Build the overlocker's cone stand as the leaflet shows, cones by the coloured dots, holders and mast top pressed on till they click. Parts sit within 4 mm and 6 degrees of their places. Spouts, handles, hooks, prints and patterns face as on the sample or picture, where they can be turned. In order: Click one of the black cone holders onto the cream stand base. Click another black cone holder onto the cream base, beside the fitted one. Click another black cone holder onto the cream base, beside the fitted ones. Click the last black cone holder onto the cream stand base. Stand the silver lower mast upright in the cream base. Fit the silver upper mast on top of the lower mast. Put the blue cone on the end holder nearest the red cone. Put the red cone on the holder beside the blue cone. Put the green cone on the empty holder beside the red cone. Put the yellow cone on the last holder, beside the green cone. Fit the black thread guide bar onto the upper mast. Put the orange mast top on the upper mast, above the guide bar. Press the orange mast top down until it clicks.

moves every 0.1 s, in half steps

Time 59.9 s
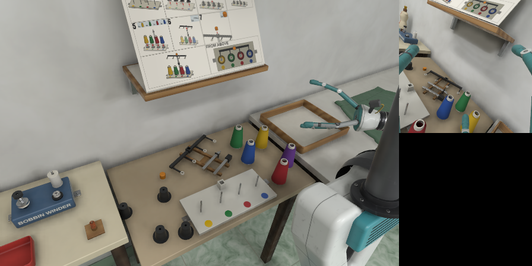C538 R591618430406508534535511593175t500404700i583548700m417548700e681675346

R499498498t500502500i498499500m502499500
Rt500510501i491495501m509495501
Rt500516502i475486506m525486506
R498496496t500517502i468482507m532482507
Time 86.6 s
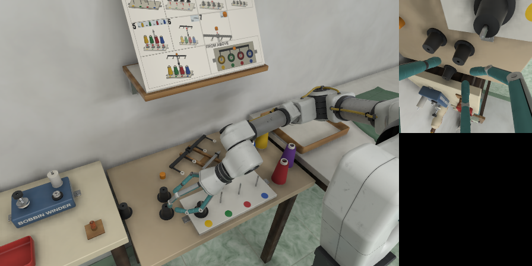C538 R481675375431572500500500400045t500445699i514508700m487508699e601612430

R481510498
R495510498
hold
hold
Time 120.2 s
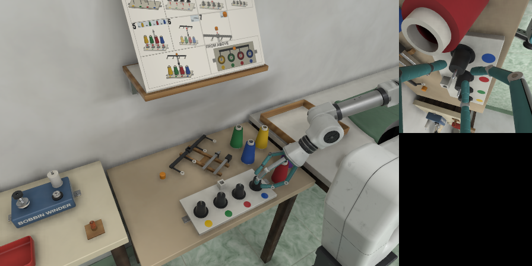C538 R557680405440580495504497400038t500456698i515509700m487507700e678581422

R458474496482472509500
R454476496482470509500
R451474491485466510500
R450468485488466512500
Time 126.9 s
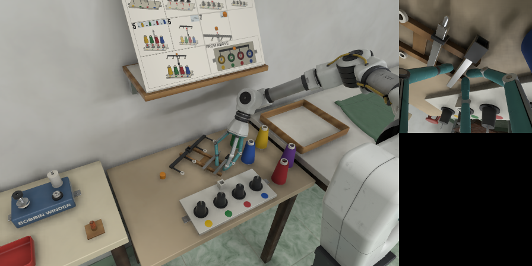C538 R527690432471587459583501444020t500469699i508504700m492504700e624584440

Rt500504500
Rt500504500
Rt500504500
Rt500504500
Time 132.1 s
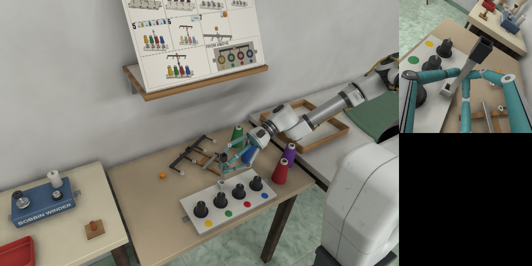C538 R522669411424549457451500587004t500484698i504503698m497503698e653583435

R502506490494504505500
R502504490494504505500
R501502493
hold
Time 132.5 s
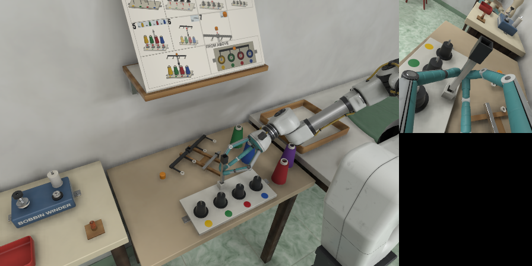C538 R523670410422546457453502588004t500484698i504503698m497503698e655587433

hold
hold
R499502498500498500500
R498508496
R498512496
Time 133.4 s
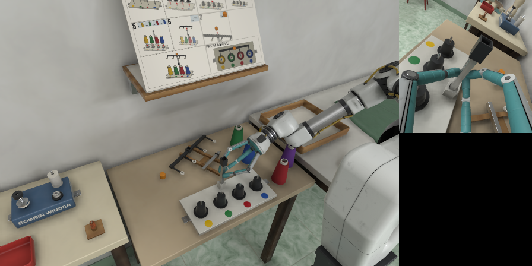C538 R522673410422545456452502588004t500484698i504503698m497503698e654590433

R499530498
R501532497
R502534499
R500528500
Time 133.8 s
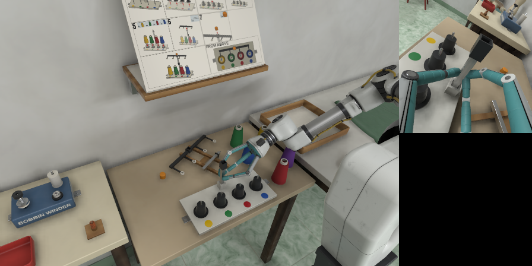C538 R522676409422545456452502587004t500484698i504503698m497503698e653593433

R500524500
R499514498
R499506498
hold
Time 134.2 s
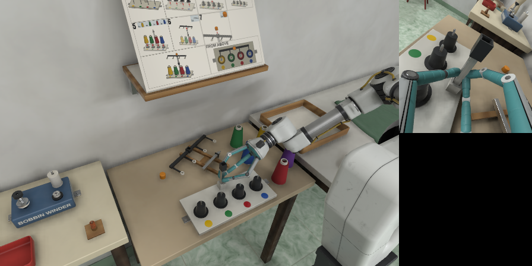C538 R522679410422545456452502588004t500484698i505503698m498503698e652594433

hold
Rt500493500i499500499m498499499
Rt500490500i509505501m489505501
Rt500491500m489505502
Rt500489500m490505502
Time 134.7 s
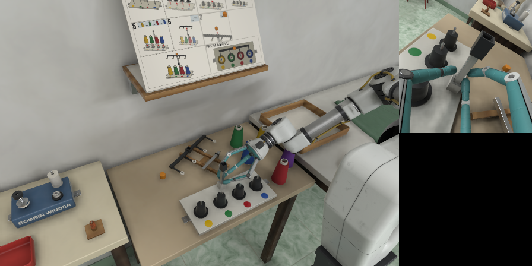C538 R522680410422545456452502588021t500475698i511506699m489507699e652595433

Rt500488501m497502501
hold
Rm501499500
hold
Rt500499501
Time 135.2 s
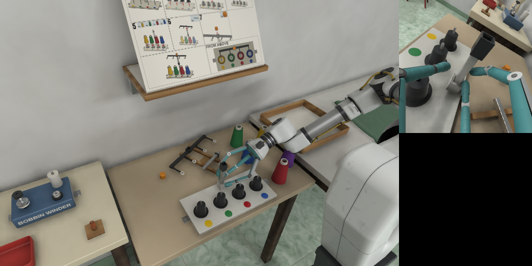C538 R522680410422545456452502588033t500462700i513508699m487508700e652594433

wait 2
R508486503
R518472509
R527458518502498499500
R527452527503494496500
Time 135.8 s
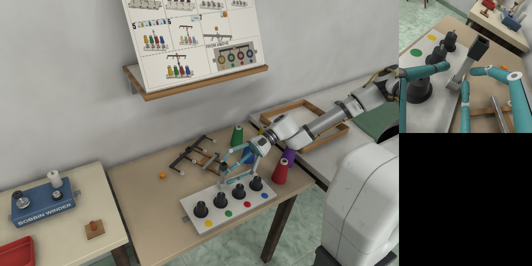C538 R525676411422546456452502588033t500462700i513508699m487508700e655591433

R510458538507486492500
R485470552513480487500
R458484572521468479500
R439490588526460472500
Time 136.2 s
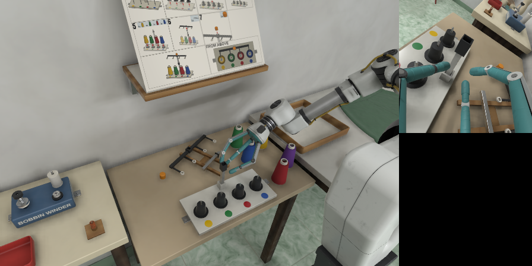C538 R525671420431553452443499582033t500462700i513508699m487508700e646580437

R426498599531454467500e313440532
R423504598532454466500e317476514
R436514578528460471500e346510500
R452518557522470478500e383526493
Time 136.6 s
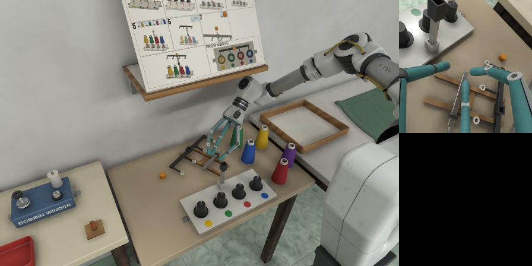C538 R515673434453571447424498565033t500462700i513508699m487508700e615573441

R474520533513482487500e431530492
R487516515508492494500e466522494
R497512504
hold
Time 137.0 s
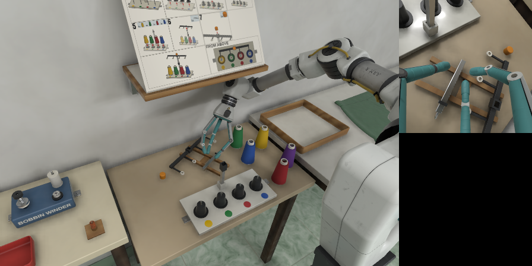C538 R511677440465578449418500557033t500462700i513508699m487508700e606576439

hold
hold
hold
R499512498t500506500i496498501m505497500
R499526498e496538497
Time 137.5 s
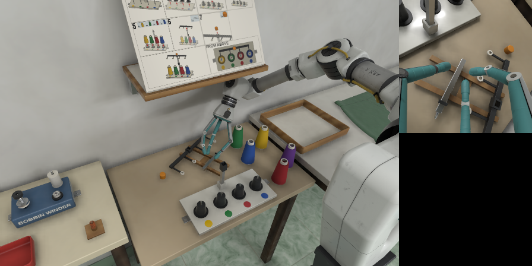C538 R511679441465579449418500557027t500466700i512507700m489506700e606577439

R498540496t500506500i496498500m505497500e496550496
R498544496t500506500i497498500
R498542496t500506500
R498536496t500506500i498499500
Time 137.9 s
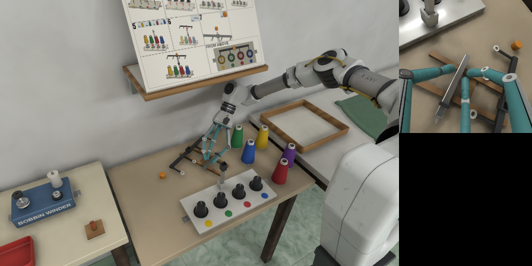C538 R510686440465578449418500557017t500473700i508504700m493504700e605584439

R501528497t500506500
R501520497t500506500
R501512497t500506500
Rt500506500
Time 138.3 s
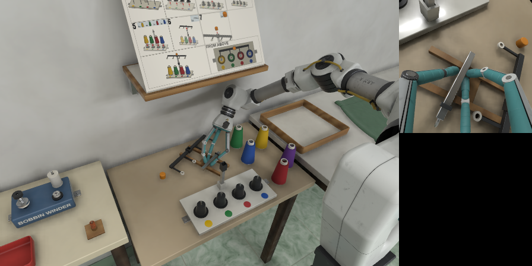C538 R511690440465578449418500557011t500481700i507504700m493504700e604587438

Rt500506500
Rt500509497i489493495m511494495
Rt500517493i477486489m522487489
R499496498i479486489m521486489
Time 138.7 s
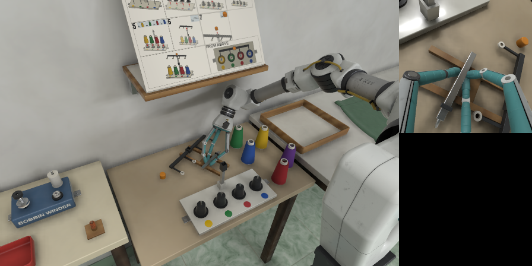C538 R511690441465579449418500557005t500484699i504504699m496504698e604587438

R499490498t500516494m520488490
R499478498501498502500
R497456499509492509500
R496438500518486518500
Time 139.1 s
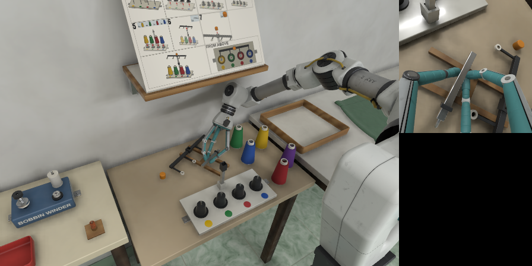C538 R510688441464579450417498555005t500484699i504504699m496503698e605585438

R495428503528478531500
R493428504536470542500
R493434504542466549500t500517494i479486489m521487489
R494438501543464550500t500519492i476485487m524485487
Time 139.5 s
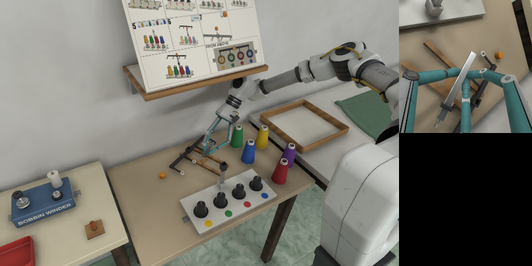C538 R508675442452578460413465535005t500484699i504504699m496503698e617579440

R496442497543464550500t500522491i474483485m527484485
R500446491544462549500t500523491i472482484m528483484
R504452485545462547500t500522492
R508454476545460547500
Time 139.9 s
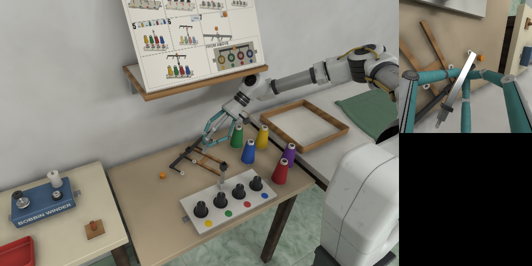C538 R508665442438571467424435503005t500484698i503504698m496503698e631580440

R514458464545458542500
R520462455546456540500t500520493i475484486m525485487
R524464444549454536500t500515495i481487490m519488490
R527466438550452533500
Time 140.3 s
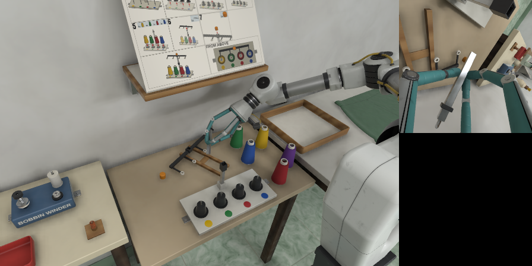C538 R510659436431565468442424470005t500484698i503504699m496503698e643584438

R528466435551450531500
R527464438552450528500
R523464446551450526500
R517460454551452526500
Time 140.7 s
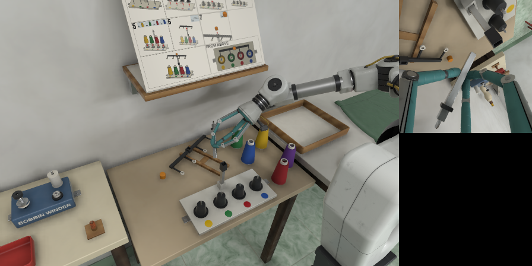C538 R515652424429562467474433430005t500484698i503504699m496503698e652586435

R513460463551452526500
R511460463551450526500
R511464463553450525500
R514466460552448524500
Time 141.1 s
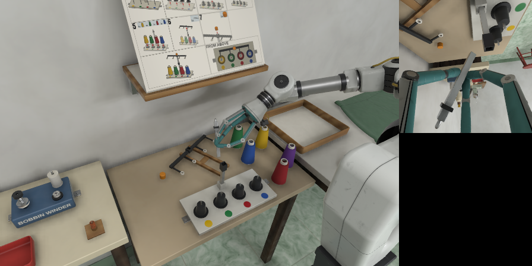C538 R518646418429561465508457410005t500484698i503504699m496503698e656586433

R516472456552450524500e521496492
R521478452551450522500
R523488446549450523500
R523496446545454520500
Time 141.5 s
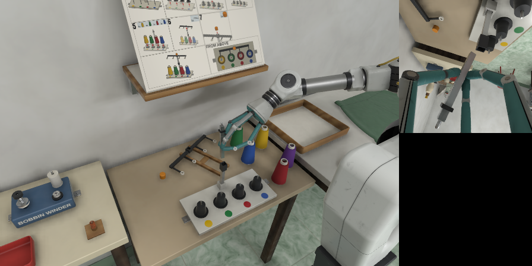C538 R522643410431562462539488409005t500484698i503504699m496503698e659585432

R516506461532466515500
R510510475518480509500
R504510489
hold
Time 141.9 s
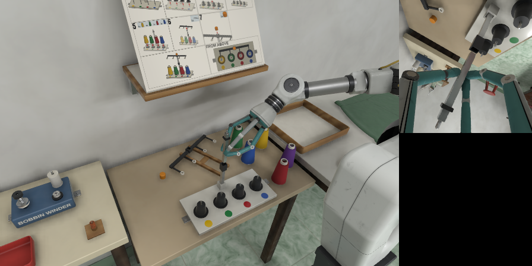C538 R524645406432562461550501414005t500484698i504504699m496503698e661587431

R498500496502500499500
hold
hold
hold
R500500496502498499500
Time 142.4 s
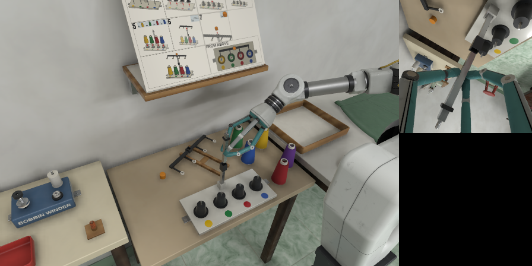C538 R524645406432563461550501414005t500484698i504504699m496503698e660587431

R500504496503498501500
R500506496503498501500
R498508496503498501500
R498510496
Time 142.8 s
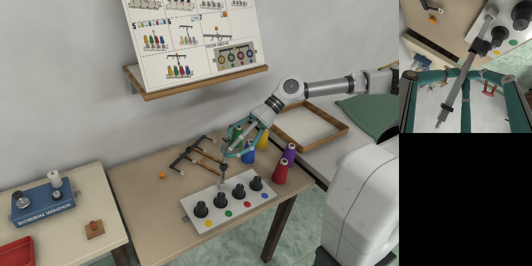C538 R524646406433563461551502414005t500484698i504504699m496503698e660588431

R498512496
R499516498
R501518497
R502522499
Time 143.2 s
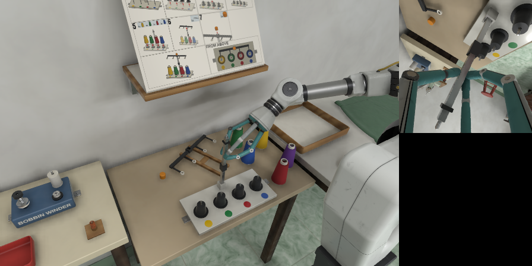C538 R524649406433563461552503415005t500484698i503504698m496503698e660589431

R503526501498502501500t500518494i478486488m523486488
R501528502t500520493i475484487m525485487
R503530501t500523492i473482485m528483485
R502526499497502499500
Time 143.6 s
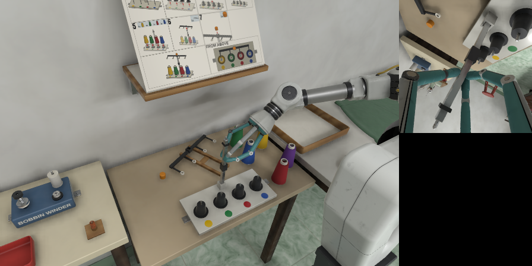C538 R524652407432562461551503414005t500484698i502503698m495503698e661591430

R501522497
R501512497
R499504498
Ri474483485
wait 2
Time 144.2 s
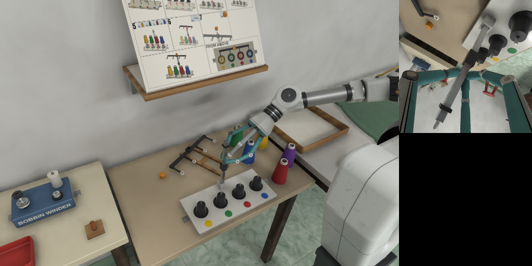C538 R524654407431562461551502414004t500484698i502503698m495503698e661592430

Rt500490501i510503501m492505501
Rt500484503
Rt500484503i510504501
Rt500483503i507504502
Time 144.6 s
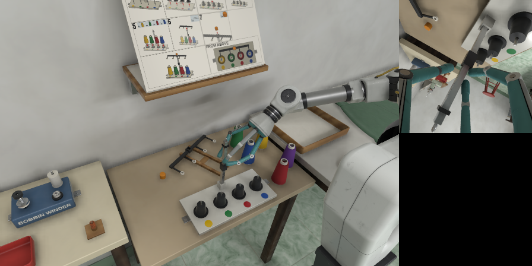C538 R524655407432562461551502414028t500468701i512507699m488507699e661593430

Rt500483502i503502501
Rt500483501
Rt500486500
Rt500488499
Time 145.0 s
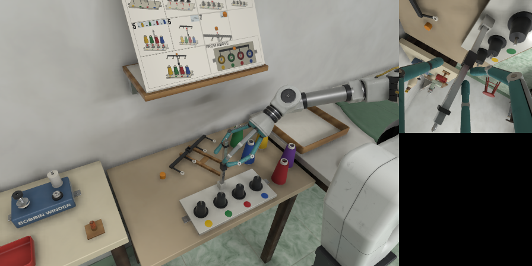C538 R524655407432562461551501414044t500446703i514508700m487508699e661593430

Rt500489498
Rt500489498
Rt500490498
hold
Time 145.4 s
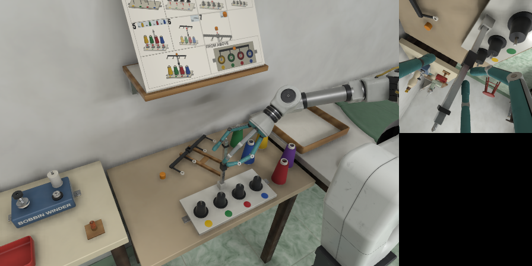C538 R524655407432562461551501414053t500432700i514508700m487508699e661593430

hold
R515494504503498501500
R530488516504496500500
R546486531519484497500
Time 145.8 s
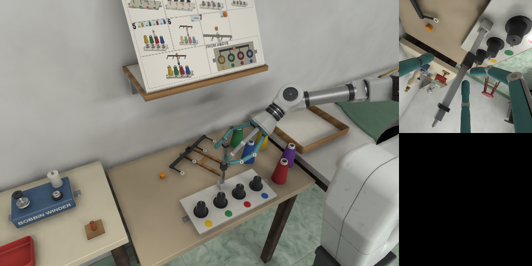C538 R527654409432563461552503415054t500431700i514508700m487508699e663592429

R550486538534472497500
R544490541548460494500
R536494538555456493500
R530498534556454492500e490462512
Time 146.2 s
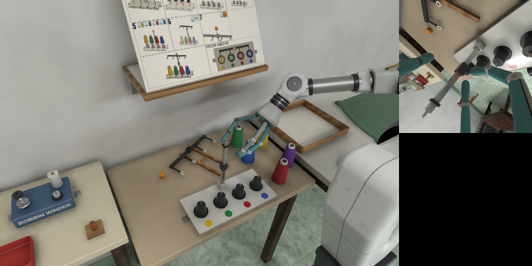C538 R536653416442574466570523432054t500431700i514508700m487508699e665587429

R528500533556454492500e492460511
R528500533556454492500e491464509
R530500534558454491500
R533500535558454491500
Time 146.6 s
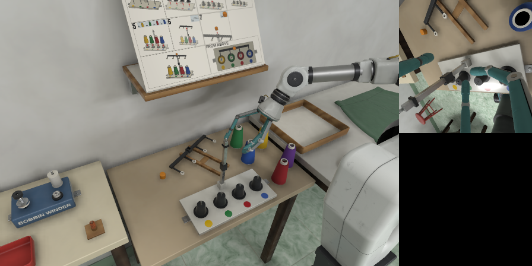C538 R541655424453586479585538465054t500431700i514508700m487508699e663581431

R536500536558456491500
R538502537558456491500
R538504537557456490500
R538506537557454490500
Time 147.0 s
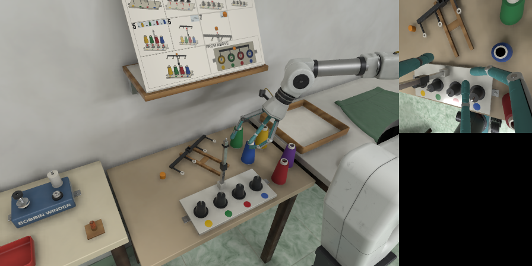C538 R549656432460592499592540503054t500431700i514508700m487508699e665577430

R536506536557454490500
R536508533557456490500
R536508532557456490500
R536508532556456488500
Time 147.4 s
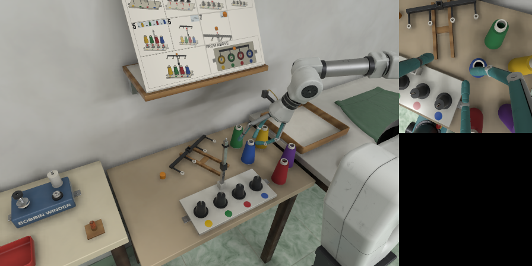C538 R555658440462590520587528540054t500431700i514508700m487508699e669575429

R535506530556456488500e531488481
R534510528554456487500e534492479
R530516525550460489500
R521522516536472491500
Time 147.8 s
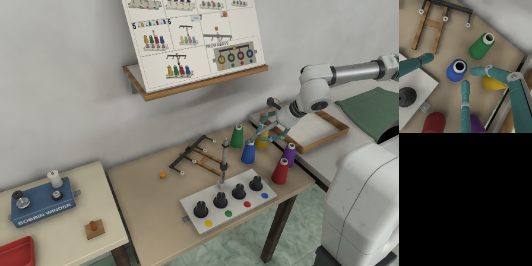C538 R561660446460584538575505566054t500431700i514508700m487508699e674574425

R512520507522484496500
hold
hold
hold
hold
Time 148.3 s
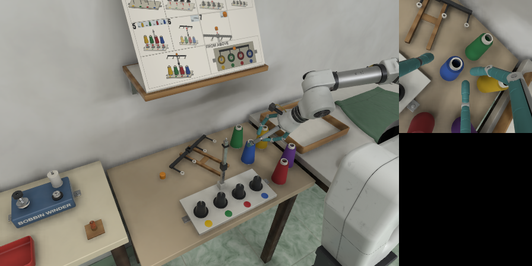C538 R562662447460581542572500570054t500431700i514508700m487508699e675575424

R495512503t500505500i495497500m504498500
R492528506499502498500
R489542510t500505500i495497500m504497500
R487544511t500505500m503498500
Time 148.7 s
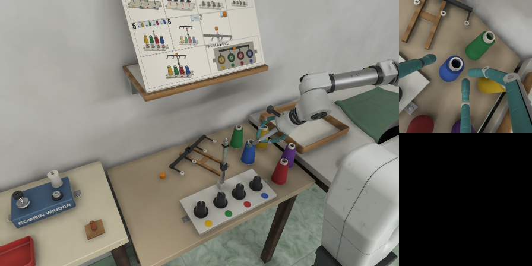C538 R561666449460582541572500569044t500436700i509505700m491505699e673576426

R487542511t500505500
R490538507t500505500i499499500
R492530506500500500500t500505500
R493520504t500505500
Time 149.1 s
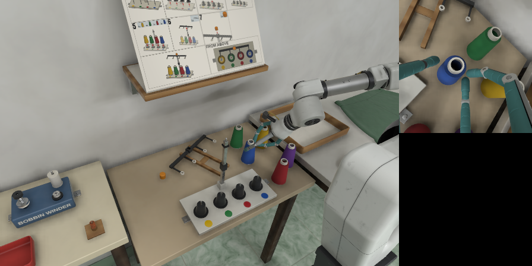C538 R559673451461582541572500569037t500442700i507504700m493504699e670580428

R496510502t500505500
Rt500505500
Rt500505500
Rt500505500
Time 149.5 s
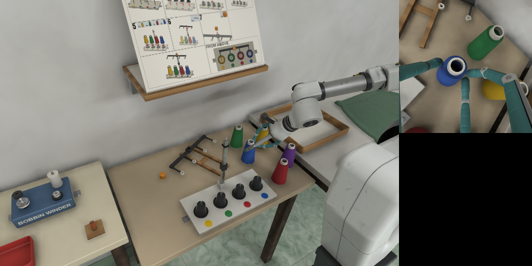C538 R559675451461582541572500569033t500449700i507504700m493504699e669580428

Rt500505500
Rt500505500
Ri493496497m506496498
R499496498t500512498i483491492m515490493
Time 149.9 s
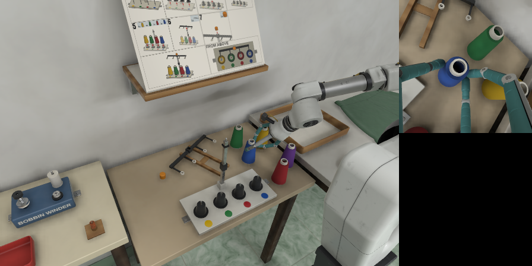C538 R559675451461582541572500569029t500453700i506504700m494504699e669580428

R499490498t500520497i476486488m524485488
R498482496t500522496i479486489m522485488
R497464490500496500500t500524496i479485489m524485488
R497450481500488500500t500522496i477485488
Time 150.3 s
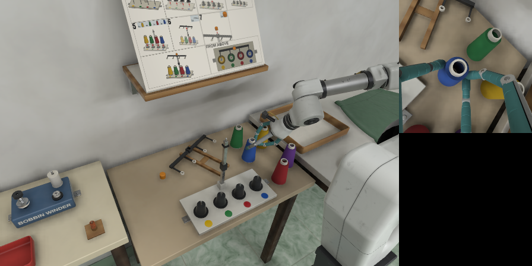C538 R559671451460582541571500570024t500454699i503503698m496504699e670579428

R498442459501472502500e539472476
R499442434501454502500e555466466
R499440411501440502500
R497440399498432501500
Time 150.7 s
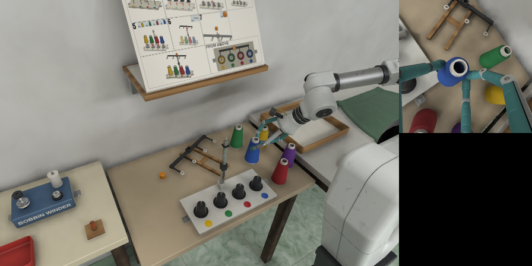C538 R558663441452582531554500584024t500455699i503503699m496504699e677574423

R495442395498428501500
R492448397498430501500
R493460410498438501500
R494474425500450500500
